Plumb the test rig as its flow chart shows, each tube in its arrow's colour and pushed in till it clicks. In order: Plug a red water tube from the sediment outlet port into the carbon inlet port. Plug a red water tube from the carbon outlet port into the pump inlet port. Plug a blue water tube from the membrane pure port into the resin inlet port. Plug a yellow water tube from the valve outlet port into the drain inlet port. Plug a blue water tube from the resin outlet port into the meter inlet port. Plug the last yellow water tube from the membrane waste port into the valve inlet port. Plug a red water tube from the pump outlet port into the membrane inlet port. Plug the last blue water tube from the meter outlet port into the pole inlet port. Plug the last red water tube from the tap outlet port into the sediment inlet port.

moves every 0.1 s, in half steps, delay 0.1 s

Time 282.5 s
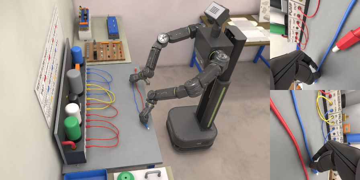C544 R508816605484582555404500473000t512531605i514546606m505537556r492534551l482534546e566741647 L531816498524582448591500541000t514468603i515453604m506462553r491464547l482465543e600736507

R506458491t502520492i504478490m500500498r500500498 L499456513t501486495i501513495
R506448490t502514495i503484494m500500498l500500498 L500446515t500492498i500507498
R506450491t501512496i502486495m500501498r500501498 L500448515t500494498i499506498
R503462493l500501499 L502464512
Lt500493498i500507498
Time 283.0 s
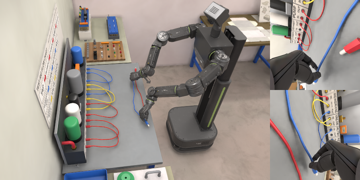C544 R508809603484582555404500473000t512531605i513546606m505537554r492534548l482534544e565737648 L531809500523582448591500541000t513468604i515452604m506462553r491464547l482465543e601732505

Rr499501499
hold
hold
hold
R502488505500498500500 L501488509500502500500e497490503
R501476507500494500500e496480509 L500474517500508500500e496482500
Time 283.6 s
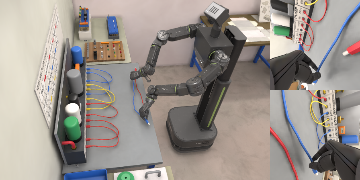C544 R508807602485582555404500473000t512531605i513546606m505538553r491535547l482535543e565736648 L531807500524582448591500541000t513469604i514453605m506462553r491464547l482465543e602731505

R504454510500488500500e491462522 L497452533500516500500
R505436515501482498500e490448537 L496434548499526497500
R506422517501476496500e491440550 L494422562500532496500e501476496
R506418522502472494500e492440557 L493418571500538494500e509458495
R506422522504470491500e497442557 L494422575501540492500t501490497i501509497e504454500
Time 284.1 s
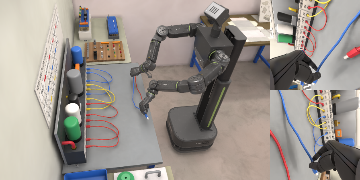C544 R508797604480582554407501464000t512531605i513546606m505538553r491535547l482535543e563727654 L530797507518582445596499529000t513469604i514453605m506462553r491464547l482465543e603726503

R506430522504468489500t502515495i503484494r500501500l500501500e500448554 L493428577502542490500t501488496i502511496e498456506
R504438521507468488500t502517494i503482493 L492438579503544488500t502486495i503513495e494462510
R506448524507468488500t502515495i503484494 L492448579502544486500t501487496i502512496
R506456524507468488500t501512496i501486495 L492458579502544486500t501492497i501508497
R504464521506468490500 L492464579499542487500
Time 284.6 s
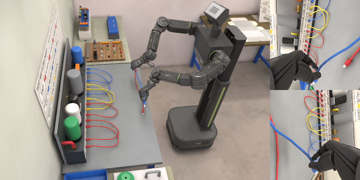C544 R509783608474582552418509443000t514531605i516546606m505538553r491536547l481535543e563716666 L527783523506581442600491498000t514468604i515453605m506462553r491464547l482465543e603717504

R504474521506468491500 L491474581498544488500t500493498i500506498m500500501
R506482522506466491500 L491480581499544491500t501492498i501507498r500500501l500501501
R506490524505466493500 L491488581499544493500t501491497i501508497
R506494524504466495500 L491494581500544496500e480492522
R506498524501468496500 L492498579500544496500t501492498i501507498e480492524
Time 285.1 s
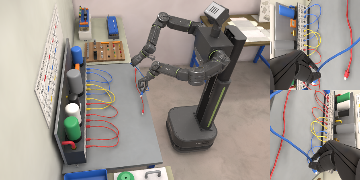C544 R510778612467581548435517426000t513531605i516546606m505538553r491536547l481536543e564712675 L525778540494581441593483467000t513469604i514453605m506462554r491464548l481465544e600713508

R506498524501468498500 L492498579501544498500m500500501l501500500e480494524
R508500523499466497500 L492498579501544498500r500500501
R507498525498466499500 L492498579502544501500l501500501
R507498525496468500500 L493498577506544502500m500500501
R506498524493468501500e515500547 L494500575507544505500t501491497i501508497
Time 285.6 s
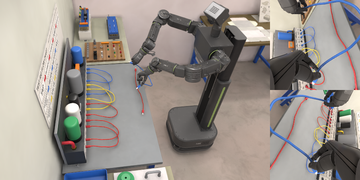C544 R510778617457582539456519412000t513531605i516546606m505538553r491536547l481536543e566711685 L522777557477581446577481439000t513469605i514453605m506462554r491464549l482466544e596712513

R506498524490468503500 L494500573510544506500
R506498524486468503500 L494498575512544507500m500501501r500501501l500500501
R507500525486468503500 L492498572514544508500m500501502e488508514
R507500525485468500500 L492500572514542508500r500501502
R506500524487470501500 L492500568514540508500l501501501
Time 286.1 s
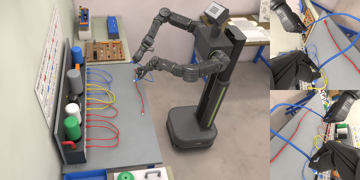C544 R511777621449583522478511403000t513531605i516546606m505538553r491536547l481536543e570712696 L519777573459583462554488417000t512469605i513453605m506463556r491465550l482466545e593714515

R505500519487474501500 L492500562512536507500
R503500514489480500500 L495498545509528504500m499500501
R503500510493486501500 L498500532507520503500
R502498505496492500500 L500500517
Lm500500499
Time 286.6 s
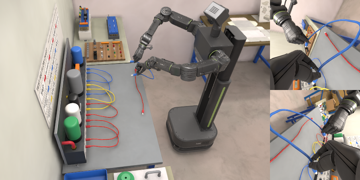C544 R511778625446584505496503400000t513531605i516546606m505538553r491536547l481536543e574714703 L517778586448583480533497406000t512468605i513453605m505464558r491466551l482467546e591715518

L504498501502502501500r500500499l500499499
Lm500499498
Lr500499498
hold
hold
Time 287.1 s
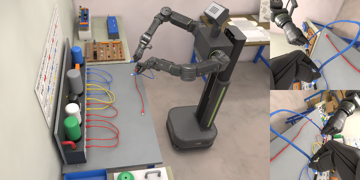C544 R511778625446584503497502400000t513531605i516546606m505538553r491536547l481536543e574714704 L517778587447583482530499405000t512468605i513453605m505462556r491465549l482466545e591716518

hold
R505500498 L505500498
L505502498
hold
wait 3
B504498500
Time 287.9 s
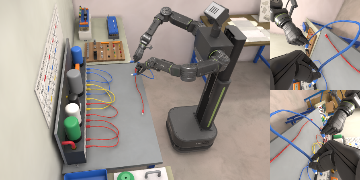C544 R511778625446584503497502400000t513531605i516546606m505538553r491536547l481536543e574714704 L517778587447583482530499405000t512468605i513453605m505462556r491465549l482466545e591716518

B511495500
B519492500
B527489500
B534486500
B540483500
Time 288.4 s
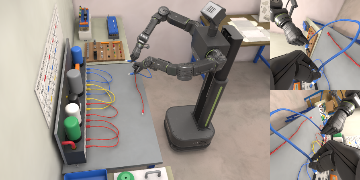C544 R504778627446584503497502400000t513531605i516546606m505538553r491536547l481536543e566714706 L510778589447583482530499405000t512468605i513453605m505462556r491465549l482466545e583716520

B545481500
B548479500
B550478500
B552478500
B552478500
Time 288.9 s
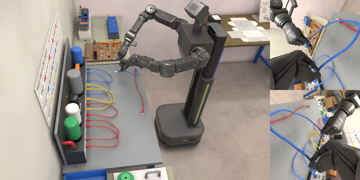C544 R477778634446584503497502400000t513531605i516546606m505538553r491536547l481536543e540714713 L483778596447583482530499405000t512468605i513453605m505462556r491465549l482466545e557716527

L503498499 B550479500
B547480500
B542482500
B537484500
B531487500
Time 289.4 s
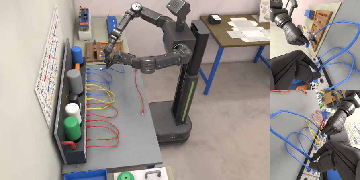C544 R449778641446584503497502400000t513531605i516546606m505538553r491536547l481536543e512714721 L455778603448583482530498405000t512468605i513453605m505462556r491465549l482466545e529716534

B524490500
B516494500
B507497500
hold
hold
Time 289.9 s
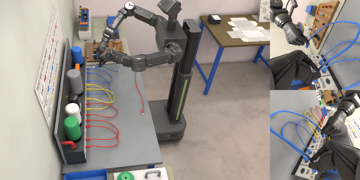C544 R437778644446584503497502400000t513531605i516546606m505538553r491536547l481536543e500714724 L443778606448583482530498405000t512468605i513453605m505462556r491465549l482466545e517716537

hold
hold
hold
hold
hold
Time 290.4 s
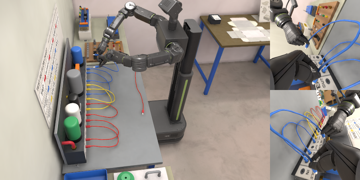C544 R437778644446584503497502400000t513531605i516546606m505538553r491536547l481536543e500714723 L443778606448583482530498405000t512468605i513453605m505462556r491465549l482466545e517716538

hold
hold
hold
R498510499500498500500 L498510499500502500500
R494524498500494500500 L493524497500506500500
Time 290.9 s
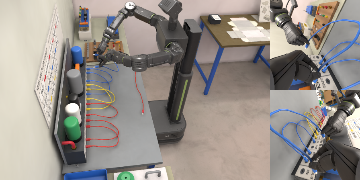C544 R438778644446584503497502400000t513531605i516546606m505538553r491536547l481536543e500714724 L443778606447583482530499405000t512468605i513453605m505462556r491465549l482466545e517716538

R486546497500490500500 L484546496501512498500
R478568495500484500500 L476566495501516498500
R469584496499482502500 L470584494501518498500
R467590495499480502500t501514495i501485494 L465590495501520498500
R467584495499482502500t501516494i501483493 L466584493501520498500
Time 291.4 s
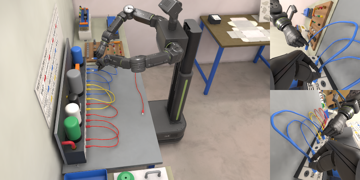C544 R434788643446584499505502400000t513531605i516546606m505538553r491536547l481536543e497722721 L439788606447584487522498402000t512468605i513453605m505462556r491465549l482466545e514721541

R469572496501484503500t500518493i500481492 L466570493500518500500r500500501
R472548495501488503500t500520492i498480491 L471548493500512500500m500501501
R476528495t502522491i502477489 L476528495r500501501l500501501
R482510497499496502500t504524490i504475488 L482510497r500501501
R488502497t504521492i504478490 L488502497m500500501
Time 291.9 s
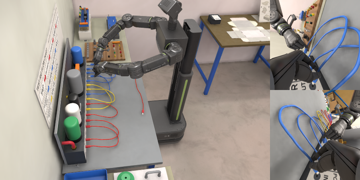C544 R426802642446584493516502401000t511531605i514545606m505538553r491536547l481536543e496738715 L432803605448585493511498401000t512468605i513453605m505463557r492465550l482466545e512737545

R494498500t502514495i502484494
Rt502512496i502487495
Lm500500499r500499499l501499499
Rt500513496
Lm500500498
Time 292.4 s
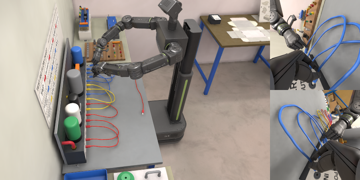C544 R425803642446584492517502401000t512530605i516544606m505538553r491536547l481536543e495740714 L430803604447585493511498401000t512468605i513453605m505463557r492466551l482467546e512739546

hold
hold
hold
L504496501
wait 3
R501498498501502498500 L500498500
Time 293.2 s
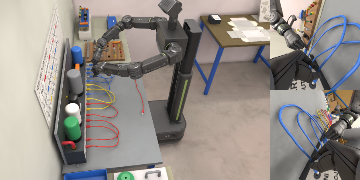C544 R425803642446584492517502401000t510531605i513546606m505538553r491536547l481536543e495740714 L430803604447585493511498401000t512468605i513453605m505463556r492465550l482466545e512738546

R498500499501502496500 L498498499
R496500499501502496500 L496498500
R496502499500502496500 L496498500
R494500498 L494498500
R492498499 L492498499
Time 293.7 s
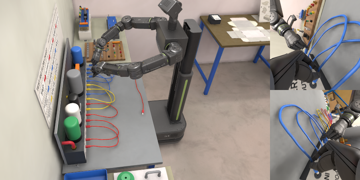C544 R424803642448585493515502401000t510531605i513546606m505538553r491536547l481536543e495740713 L429803604447585493511498401000t512468605i513453605m505463556r492465550l482466545e512739547

R490498498 L492498499
R490498498 L490498498
hold
hold
R498498499t503513496i503485495 Lr500500499
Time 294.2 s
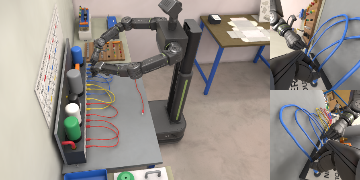C544 R422803642448585493515502401000t511531605i513546606m505538553r491536547l481536543e494741710 L427803604447585493511498401000t513468605i513453605m505463556r492465550l482466545e511740549

Rt503516494i503483493
Rt503518493i503480492 Lm500500501
Rt502512496i500486495 Lr500500501
R496498499t502515494i501483493 L497500497l500501501
R488498497t503518493i502482492 L487500495m500500501
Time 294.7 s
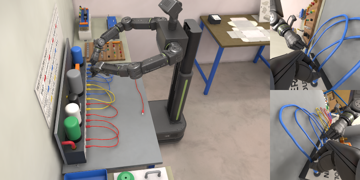C544 R421803642448585493515501401000t512530605i516545606m505538553r491536547l481536543e494742710 L427803604447585493511498401000t513468605i513453605m505463556r492465550l482466545e511741549

R482498497t502516494i501484493e491502475 L481500493m500500501r500501501
R482500497t503518493i502482492 L481502493
R481500499t503520493i503479491 L483502495
R479502498t503522492i504477490 L481502494t500490497i502510497
R477504499t504524490i505475488 L478504491t500489496i502511496
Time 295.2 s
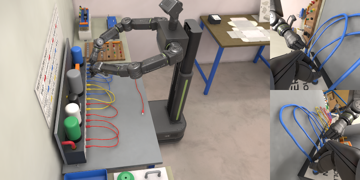C544 R419803641448585493515501401000t511530605i514545606m505538553r491536547l481536543e493742707 L424803604448585493511498401000t515468605i513453605m505463557r492466551l482467546e511743552

R476506501 L477504488t498487495i502512495m500500499r500499499l500499499
R476504506 L480506485t498487495i502514495
R473504508 L481506484t498486494i502515494m500500498r500499498
R475506509502502501500 L483508484t498485494i502517493
L482508486
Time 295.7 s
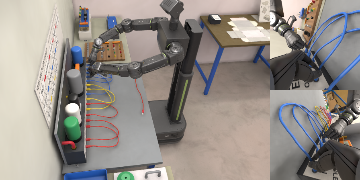C544 R417803641449586493516501401000t515532605i514547607m505538553r491536547l481536543e493743704 L423803603447585493510499401000t517466604i514451606m505463556r492465550l482466545e510745555

R483506506 L485506490t498484493i503520492m500500499r500500499l500500499
R492504503 L491504494t499483493i504521491m500499498
R502502501 L503502499t499482492i504522490r500499498l500499498e502484484
R510500497 L509502504e503480482
R514500497 L513500505
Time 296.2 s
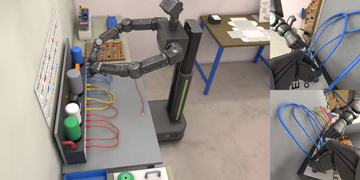C544 R418803641449586494515502401000t515533604i514548607m505538553r491536547l481536543e493743705 L423803603447585493510498401000t517466604i513451606m505462554r492464548l481465544e510744553

R512498496
hold
L510498502
hold
hold
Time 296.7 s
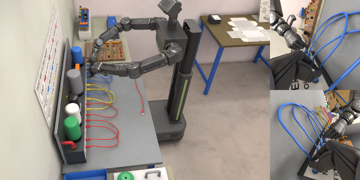C544 R418803641448585494515502401000t513532605i513547606m505538553r491536547l481536543e493741708 L423803603447585493511498401000t516466604i513452606m505462554r492464547l481465543e510741551

L506496500
L506496500500500500500
hold
hold
L504496500
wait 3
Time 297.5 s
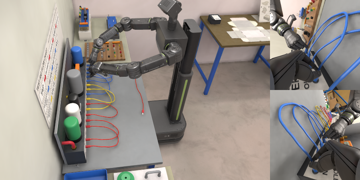C544 R418803641448585494515502401000t513532605i513547606m505538553r491536547l481536543e493741708 L423803603447585493511498401000t516466604i513451606m505462554r492464547l481465543e510741551

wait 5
Rt502520491i505476489 Lt499483492i504520491
Rt501510496i502487495m500499504r500500501l500500501 Lt498493497i502510496m500500502r500501501l501501502
Rt500496499i500502498m500500505r500498505l501499503 Lt497506500i500498499m500501505r500502505l501503504
Rt500491500i499511500m500498507r500498508l501498504 Lt497511501i499493500m500501507r500502507l501502506
R506498500t500490500i499511499m500500503 Lt497511500i499491500m500501506
Rt500492500m500500502 Lt499508500m500500504r500500504l500500503
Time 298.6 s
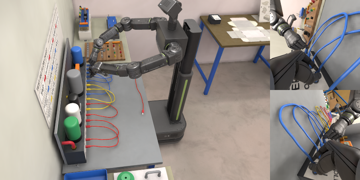C544 R419803641448585494515502401004t513527604i513552606m505536559r491534553l482534546e493741708 L424802603447585493511498401005t513473604i513448605m505463559r492466553l482467548e510741551

Rt500497500i500502499m500500502l500500501 Lt500503500i500497500
Rm500500502l500500501 Lm500500501l500500501
R504496500t500501500m500500502l500500501 L504498501i500501500
R506494500m500500502l500500501 L510496502
R510486502l500500501 L514488502
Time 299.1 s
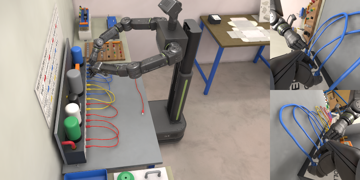C544 R419803641448585494515502401012t512522604i513557605m505537561r491534555l482534548e493741708 L424803603447585493511498401012t513478604i513444605m505463562r492466555l482467550e510741551

R514476502l500500501 L521478502
R521464502502504501500 L523466496498498499500
R526458504506512500500 L530460484494492500500
R527458507508522501500 L533460470492486499500
R527468507513530501500 L536470454488480497500
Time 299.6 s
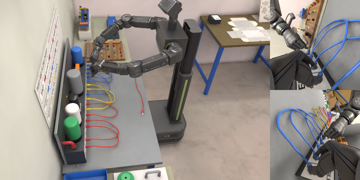C544 R422797642448585498511504401011t512522604i513557605m505536562r491534555l482534549e494736712 L428797602447584489514496401012t513478604i513444605m505463562r492466555l482467550e511736547

R527478509514536502500 L536480443486474497500e511422478
R526488510515540500500 L535490434484472496500e511428483
R526494510515542500500e496448479 L536494432484470496500e519452475
R525496512513544499500e498474484 L534498432486468497500e522476468
R525498512511544500500e496492488 L534498432488468497500
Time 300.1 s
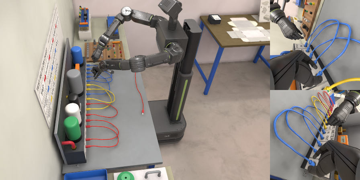C544 R427794645450584521484515402011t512522604i513557605m505536562r491534555l482534549e493719710 L435794589453583471532486406012t513478604i513444605m505463562r492466555l482467550e514720541

R523498512508546501500 L535498430492466499500
R523498512506546502500 L535498428496466499500
R523498512501546503500 L535498428499468502500
R523498513496546505500 L533500429503468503500
R522500515493544508500 L534502432506468507500
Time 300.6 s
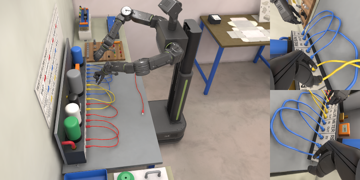C544 R432794648460582540453519414011t512522604i513557605m505536562r491534555l482534549e493718709 L442794573462582458553482417012t513478604i513444605m505463562r492466555l482467550e521719531

R522502515489544511500 L534504432510470508500
R522508515488542513500 L533506434511470511500
R523510513488542513500e498520499 L532510431510470513500
R522512515490542513500e496520490 L532512431510470513500
R523510513493542512500 L531512433508470512500e546522465
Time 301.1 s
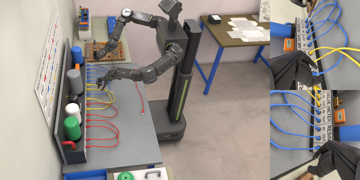C544 R437795651467583545427508432011t512522604i513557605m505536562r491534555l482534549e493722711 L449795558466583455571492430012t513478604i513444605m505463562r492466555l482467550e532724520

R521508513496540509500e494512487 L532508437505472509500e542516471
R519504512497534507500e493504480 L528504447504474506500
R515502510499526504500e494500483 L521502459501480503500
R510500508499518502500 L513500473501488503500
L507498488
